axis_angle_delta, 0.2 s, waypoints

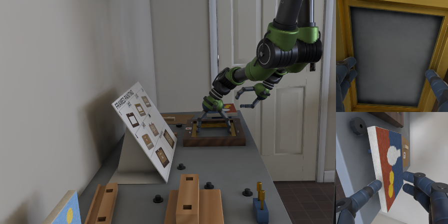R 357 -439 83, 88 22 -41, 40 10 91, 34, tips 0 -26 145, 12 25 147, -12 25 147. L 434 -120 27, 1 0 -100, 97 22 1, 119, tips 0 67 146, 12 -68 147, -12 -69 147. Base. Camera 123 1278 476, 34 -91 -24, -94 -33 -6

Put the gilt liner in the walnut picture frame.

right position: 0.0 0.0 0.0; gripper: 3.4; thumb: 0.0 0.0 0.0; index: 0.0 0.0 -0.1; middle: 0.0 0.0 -0.1
left position: 0.0 -0.2 0.0; rotation: 0.58 0.06 -0.81 0.2; gripper: 12.6; thumb: 0.0 3.4 -1.8; index: 0.0 -3.1 -1.6; middle: 0.0 -3.0 -1.6
base: 0.0 0.0 0.0
